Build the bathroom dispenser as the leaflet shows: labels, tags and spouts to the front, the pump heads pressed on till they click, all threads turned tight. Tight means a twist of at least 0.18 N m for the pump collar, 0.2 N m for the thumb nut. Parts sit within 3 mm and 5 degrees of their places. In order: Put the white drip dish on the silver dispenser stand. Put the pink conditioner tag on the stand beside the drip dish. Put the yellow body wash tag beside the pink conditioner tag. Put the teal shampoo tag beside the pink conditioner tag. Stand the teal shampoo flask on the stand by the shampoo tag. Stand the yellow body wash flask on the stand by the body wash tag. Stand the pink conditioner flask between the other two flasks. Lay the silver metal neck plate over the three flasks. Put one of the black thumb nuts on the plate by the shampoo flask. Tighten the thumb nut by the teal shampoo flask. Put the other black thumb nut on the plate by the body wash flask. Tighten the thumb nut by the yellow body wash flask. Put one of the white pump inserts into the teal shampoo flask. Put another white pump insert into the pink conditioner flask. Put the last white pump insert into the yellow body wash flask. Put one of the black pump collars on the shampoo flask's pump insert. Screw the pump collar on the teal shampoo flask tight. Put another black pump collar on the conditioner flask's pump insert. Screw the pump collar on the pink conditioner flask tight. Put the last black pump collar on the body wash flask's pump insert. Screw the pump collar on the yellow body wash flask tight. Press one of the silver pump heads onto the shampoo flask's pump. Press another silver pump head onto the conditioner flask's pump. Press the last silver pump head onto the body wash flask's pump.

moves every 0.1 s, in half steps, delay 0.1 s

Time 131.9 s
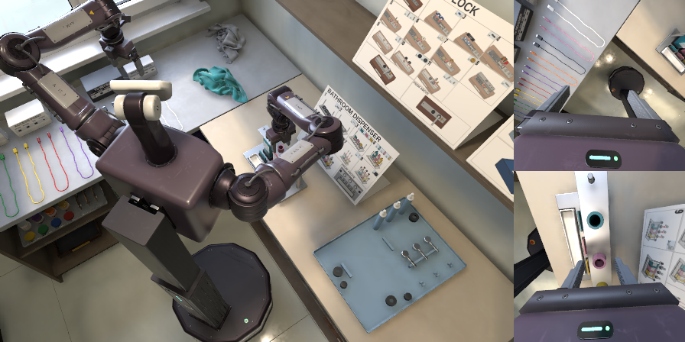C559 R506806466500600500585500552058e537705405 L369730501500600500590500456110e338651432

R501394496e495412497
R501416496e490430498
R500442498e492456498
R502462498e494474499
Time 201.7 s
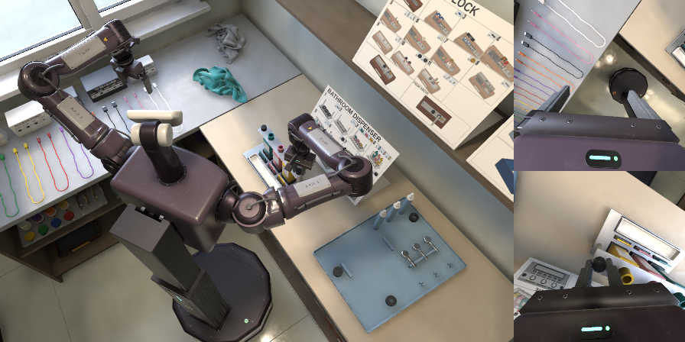C559 R523815438500600500421500561025e554721376 L369753501500600500590500456110e338674432

R499498496500600500500
R499498496500600500500e499504504
R499498496500600500500
R499498496500598500500e496492507
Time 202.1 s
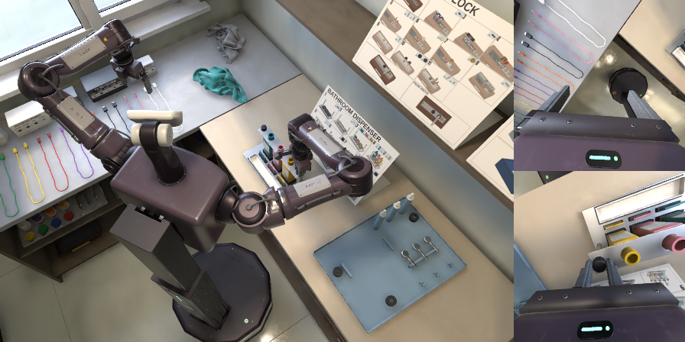C559 R523815438500600500487500599025e554721376 L369753501500600500590500456110e338674432

R499498496500598500500
R499498496500600500500e500500502
R499498496500600500500
R499498496500600500500e496494507
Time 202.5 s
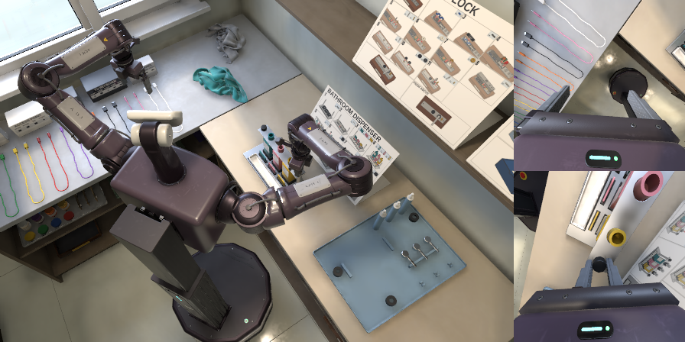C559 R523815438500600500559500581025e554721376 L369753501500600500590500456110e338674432

R499498496500600500500
R499498496500600500500e499504504
R499498496500600500500
R499498496500592500510e496492507
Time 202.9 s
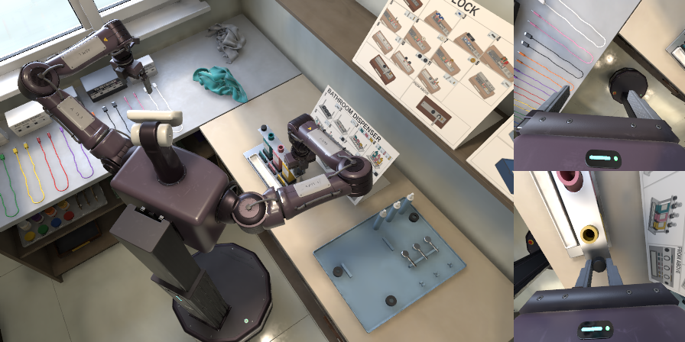C559 R523815438500600500599500516025e554721376 L369753501500600500590500456110e338674432

R499498496500556500506
R501498496500518500500
hold
hold
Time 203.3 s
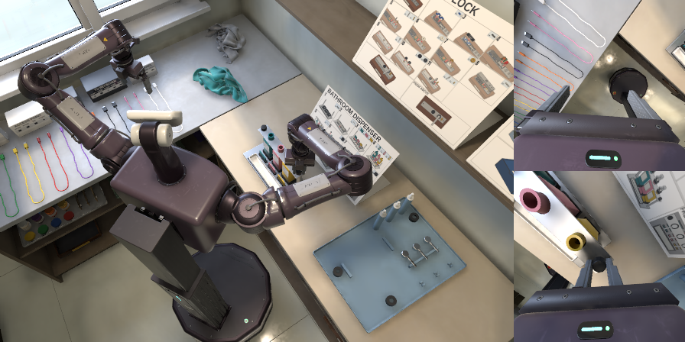C559 R523815438500600500600500491033e554719376 L369753501500600500590500456110e338674432

hold
hold
hold
R498498500
R498498500500494500500
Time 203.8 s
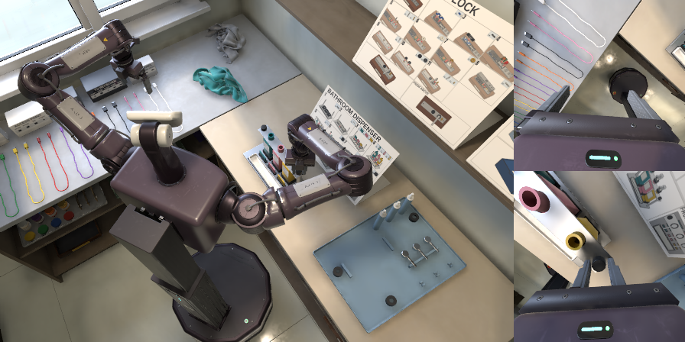C559 R523815438500600500600500491031e554719376 L369753501500600500590500456110e338674432

R500498498500458500500
R501498496500420500500e497488505
R500500498500404500500
R500500498500400500500
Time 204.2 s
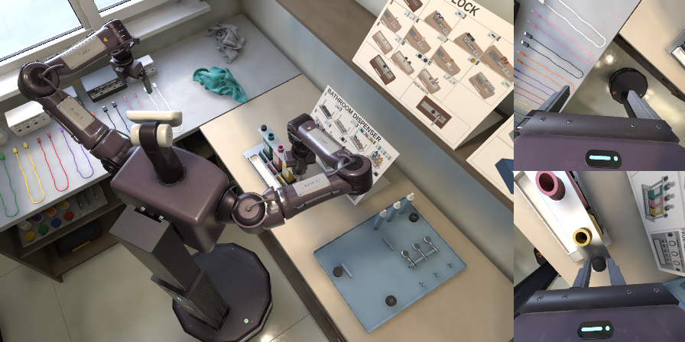C559 R523815438500600500595500532031e553717377 L369753501500600500590500456110e338674432

R500498498500400500500e494486509
R500498498502400500500
R499500496500400500500e494482507
R499500496500402500500
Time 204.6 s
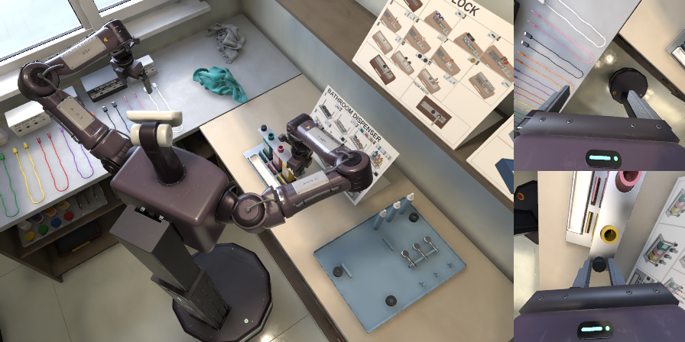C559 R523815438500600500545500589031e552714378 L369753501500600500590500456110e338674432

R500498498500400500500
R500498498500400500500e494484507
R500498498500402500500e497492505
R500498498500400500500
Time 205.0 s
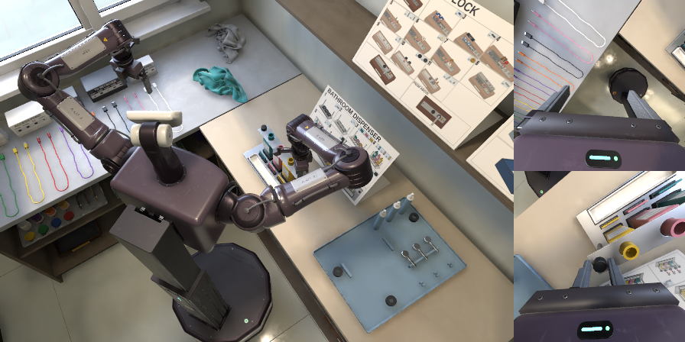C559 R523815438500600500470500595031e551711379 L369753501500600500590500456110e338674432

R500500498500400500500
R500500498502400500500e500504502
R500498498502400500500e502510498
R501498496500402500500
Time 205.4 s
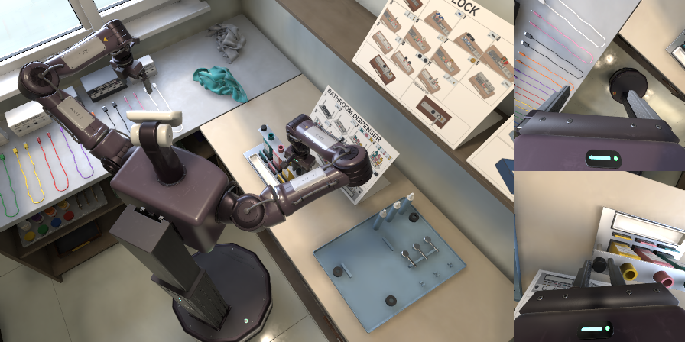C559 R523815438500600500412500547031e552712378 L369753501500600500590500456110e338674432

R499500496500402500500e500500502
R498500498500400500500e499506504
R500498498500400500500
R500498498500400500500e499500504
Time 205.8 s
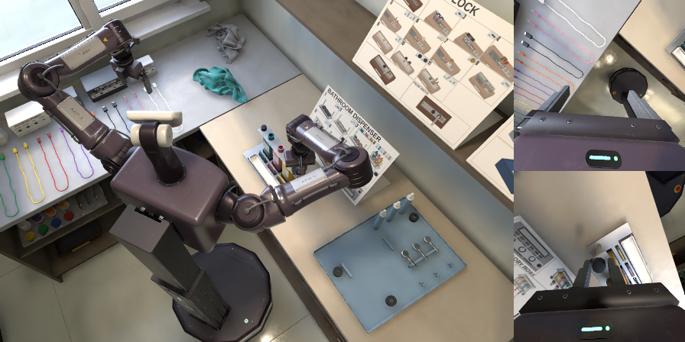C559 R522815438500600500404500472031e551711379 L369753501500600500590500456110e338674432

R500500498500400500500
R500500498500402500500
R500498498500402500500e500504502
R500498498500400500500
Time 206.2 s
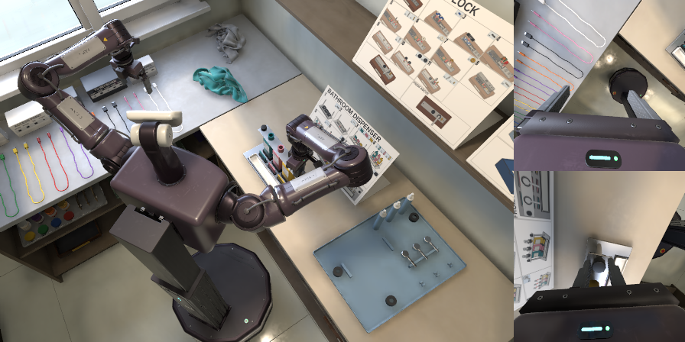C559 R522815438500600500450500413031e551711379 L369753501500600500590500456110e338674432

R500500498500400500500
R500498498500408500500
R501498496500444500500
R499500496500480500500
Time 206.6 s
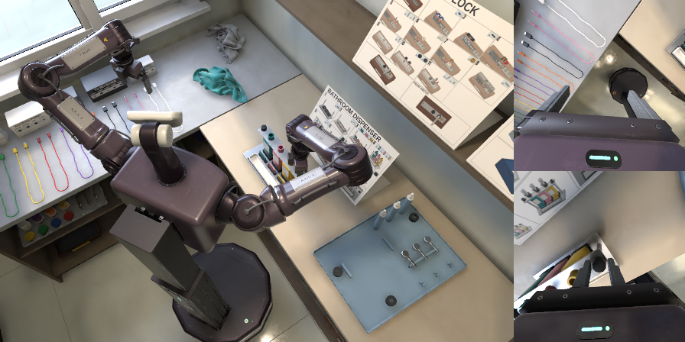C559 R523815438500600500518500402031e551710379 L369753501500600500590500456110e338674432

hold
R500498498500500500469
hold
hold
hold
